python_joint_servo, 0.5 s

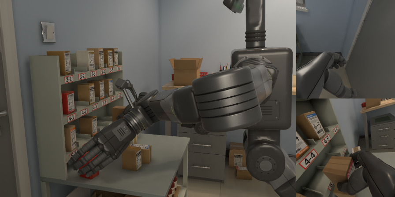R joints 34 11 -27 94 -34 -91 128, 611 -252 882, 80 -4 -59, -5 -100 0, 48, tips 15 15 124, 21 78 125, 3 78 125, -13 78 121, -28 75 109. L joints 107 80 -120 135 22 -91 170, 445 419 961, 77 0 -64, 0 -100 0, 75, tips 15 -2 125, 21 -92 126, 4 -92 125, -13 -92 122, -28 -94 108. Torso joints 265. Base. Camera 103 998 1237, 27 -94 -19, -96 -28 -1
right.servo_j([0.587, 0.199, -0.478, 1.649, -0.595, -1.595, 2.227])
right.gripper.move(0.048)
right.move_thumb(0.015, 0.015, 0.124)
right.move_index(0.021, 0.078, 0.125)
right.move_middle(0.003, 0.078, 0.125)
right.move_ring(-0.013, 0.078, 0.121)
right.move_little(-0.028, 0.075, 0.109)
left.servo_j([1.866, 1.399, -2.092, 2.353, 0.381, -1.592, 2.965])
left.gripper.move(0.075)
left.move_thumb(0.015, -0.002, 0.125)
left.move_index(0.021, -0.092, 0.126)
left.move_middle(0.004, -0.092, 0.125)
left.move_ring(-0.013, -0.092, 0.122)
left.move_little(-0.028, -0.094, 0.108)
torso.move(0.265)
base.move(0.000, 0.000, 0.000)

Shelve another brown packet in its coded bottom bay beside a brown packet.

right.servo_j([0.659, 0.219, -0.502, 1.513, -0.523, -1.502, 2.252])
right.gripper.move(0.033)
right.move_thumb(0.015, 0.030, 0.122)
right.move_index(0.021, 0.070, 0.124)
right.move_middle(0.004, 0.074, 0.124)
right.move_ring(-0.012, 0.075, 0.122)
left.servo_j([1.867, 1.401, -2.092, 2.353, 0.381, -1.591, 2.964])
left.move_thumb(0.015, -0.001, 0.125)
left.move_index(0.021, -0.092, 0.125)
left.move_little(-0.027, -0.094, 0.108)
